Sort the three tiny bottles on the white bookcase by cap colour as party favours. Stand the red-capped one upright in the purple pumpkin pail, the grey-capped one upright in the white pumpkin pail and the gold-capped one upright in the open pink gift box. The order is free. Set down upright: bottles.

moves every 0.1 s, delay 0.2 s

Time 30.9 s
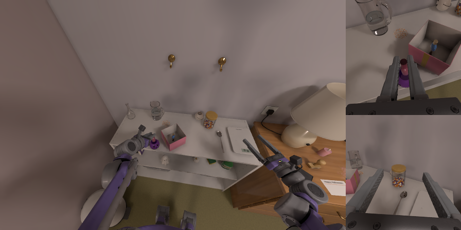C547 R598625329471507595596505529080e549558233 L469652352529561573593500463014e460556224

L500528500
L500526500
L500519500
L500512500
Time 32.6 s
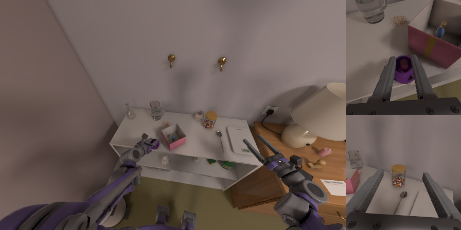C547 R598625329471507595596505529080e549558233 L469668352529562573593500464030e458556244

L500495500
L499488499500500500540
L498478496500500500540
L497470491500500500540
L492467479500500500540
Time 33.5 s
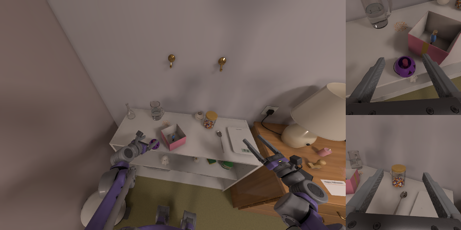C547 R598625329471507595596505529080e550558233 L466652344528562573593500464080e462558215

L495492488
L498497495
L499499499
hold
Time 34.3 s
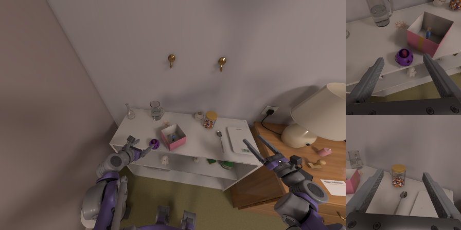C547 R598625329471507595596505529080e549558233 L462646333528562573593500464080e469565197

hold
hold
hold
hold
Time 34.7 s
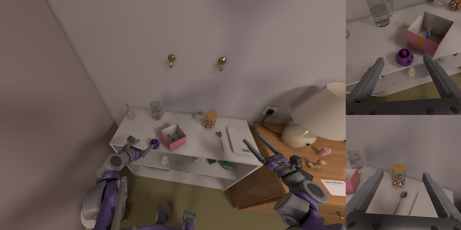C547 R598625329471507595596505529080e549558233 L462646334528562573593500464080e469565197

done
